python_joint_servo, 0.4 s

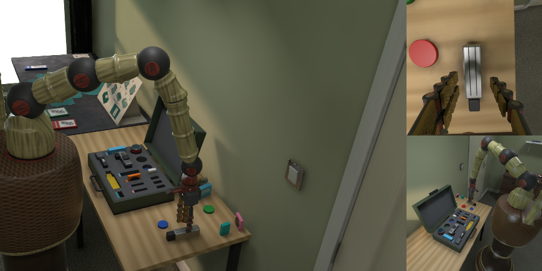R joints 33 61 4 99 1 17 -23, 520 -314 75, 0 0 -100, -19 -98 0, 54. Torso joints 438. Base. Camera -272 -1371 1209, 54 69 -48, 82 -57 10
arm.servo_j([0.574, 1.056, 0.064, 1.724, 0.019, 0.290, -0.402])
arm.gripper.move(0.054)
torso.move(0.438)
base.move(0.000, 0.000, 0.000)

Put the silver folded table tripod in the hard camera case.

arm.servo_j([0.570, 1.054, 0.065, 1.728, 0.018, 0.286, -0.398])
